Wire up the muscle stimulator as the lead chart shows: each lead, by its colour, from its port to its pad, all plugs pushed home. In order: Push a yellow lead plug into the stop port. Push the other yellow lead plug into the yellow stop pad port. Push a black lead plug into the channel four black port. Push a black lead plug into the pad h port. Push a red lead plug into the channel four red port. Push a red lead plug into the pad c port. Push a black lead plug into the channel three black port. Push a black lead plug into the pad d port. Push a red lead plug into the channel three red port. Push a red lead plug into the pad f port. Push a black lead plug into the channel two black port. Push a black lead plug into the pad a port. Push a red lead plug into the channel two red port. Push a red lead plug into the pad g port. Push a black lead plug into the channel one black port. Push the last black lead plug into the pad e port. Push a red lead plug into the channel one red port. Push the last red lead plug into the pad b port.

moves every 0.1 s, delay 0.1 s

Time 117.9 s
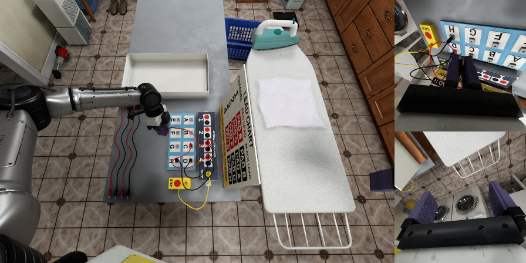C569 R608597256500600500595500470094e635527182 L471677322523590462532530590010e397599304 E517569

L519535528511508477500e513526495
L513539519511507480500e511529492
L507537510509507485500
L503531504506504491500
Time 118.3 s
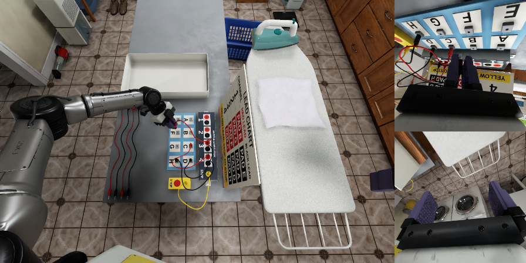C569 R608597256500600500595500470094e635527182 L477692331545584471548505588010e402610301 E517569

L502524501503502495500
L501517500
L500511499501500500500
L500505499
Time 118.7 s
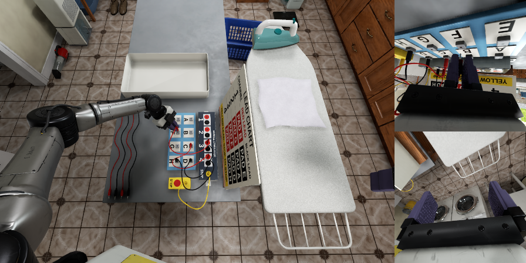C569 R608596256500600500595500470094e635527182 L478699332548583473549500587010e405616299 E517569

hold
hold
L500500500
hold
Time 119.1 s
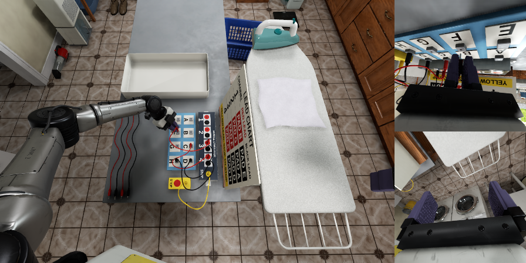C569 R608596256500600500595500470094e635527182 L478700332548583473549500587010e405616299 E517569

hold
hold
hold
hold
